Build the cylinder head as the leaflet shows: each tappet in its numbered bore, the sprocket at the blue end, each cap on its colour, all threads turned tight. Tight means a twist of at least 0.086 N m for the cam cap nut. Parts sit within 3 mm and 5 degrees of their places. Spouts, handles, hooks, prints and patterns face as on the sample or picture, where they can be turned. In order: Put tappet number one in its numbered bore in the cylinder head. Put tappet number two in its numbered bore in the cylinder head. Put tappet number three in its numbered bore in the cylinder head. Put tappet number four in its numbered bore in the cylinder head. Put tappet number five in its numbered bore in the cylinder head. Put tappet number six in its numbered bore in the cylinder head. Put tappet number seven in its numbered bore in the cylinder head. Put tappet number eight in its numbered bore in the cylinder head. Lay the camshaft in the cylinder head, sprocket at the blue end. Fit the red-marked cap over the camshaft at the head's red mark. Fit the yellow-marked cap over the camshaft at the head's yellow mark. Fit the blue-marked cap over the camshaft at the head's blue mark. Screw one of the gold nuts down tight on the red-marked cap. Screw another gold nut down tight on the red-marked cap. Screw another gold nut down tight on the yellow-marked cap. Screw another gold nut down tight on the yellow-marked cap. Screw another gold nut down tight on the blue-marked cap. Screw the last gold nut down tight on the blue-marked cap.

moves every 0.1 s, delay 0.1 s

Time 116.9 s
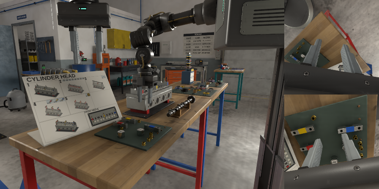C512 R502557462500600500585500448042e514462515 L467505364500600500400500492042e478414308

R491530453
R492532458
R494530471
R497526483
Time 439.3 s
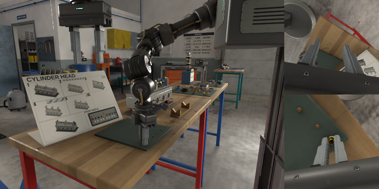C512 R501585417500600500548500412012e508486469 L467505364500600500403500523048e477415308

R501484504500496500500
R502476515500491500500
R505471527500485500500
R507469540500481500500e494469541
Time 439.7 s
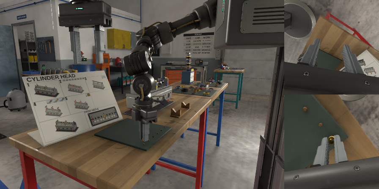C512 R501580418500600500552500415012e507482472 L467505364500600500403500523048e477415308

R509470548500478500500
R509473554500477500500
R510476555500477500500
R510478555501477499500
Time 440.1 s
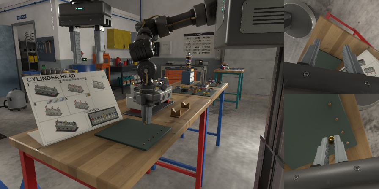C512 R504568435499600500574500433012e506471489 L467505364500600500403500523048e477415308

R510479556501477499500e515474552
R509479556500477499500e519472552
R509480557500477500500e524473554
R510481557500476500500e528475551
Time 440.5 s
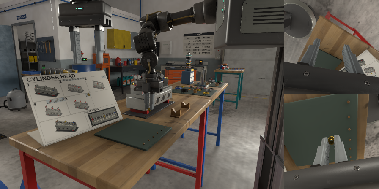C512 R508560457500600500591500458012e511461510 L467505364500600500403500523048e477415308

R510481557500477500500
R510482557501477500500
R510482557501477500500
R510483556500476500500
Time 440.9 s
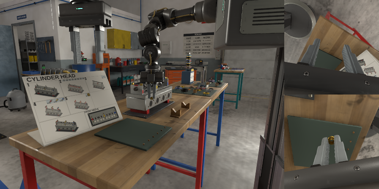C512 R511553479500600500599500487012e524452530 L467505364500600500403500523048e477415308

R510482557500476500500e547479541
R510483557500477500500
R510483558501477500500
R510484558501477500500
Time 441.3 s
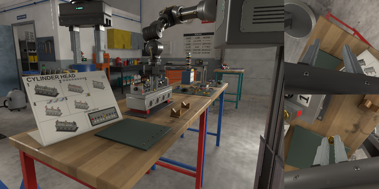C512 R515546500499600500598501519012e542444545 L467505364500600500403500523048e477414308

R509483557501476500500e553496527
R509484557500476500500e552498523
R510485557500476500500
R510485558501476500500
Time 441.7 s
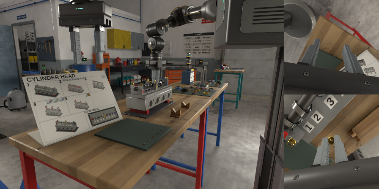C512 R519540522500600500588500548012e562442556 L467505364500600500403500523048e477415308

R510486559501476500500
R510486558501477500500
R510487558501477500500
R510488558501476500500e521495503
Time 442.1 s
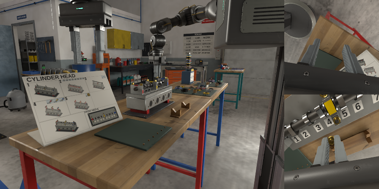C512 R523534545500600500569501572012e577441560 L467505364500600500403500523048e477414308

R510489559500476500500e516496502
R509490559500476500500e510496501
R510493559501476500500e503496500
R510497559501476500500
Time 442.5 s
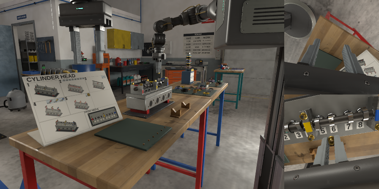C512 R527530567500600499544501590012e584440561 L467505364500600500403500523048e477415308

R509501558501477500500
R508507551501479500500
R506513540502482500500e486512499
R504518526501486500500e487515499
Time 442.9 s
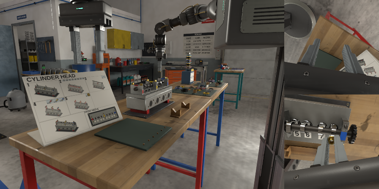C512 R531530589500600499516501599012e581439560 L467505364500600500403500523048e477415308

R502518514501490500500e491516499
R500512505
hold
R500500499
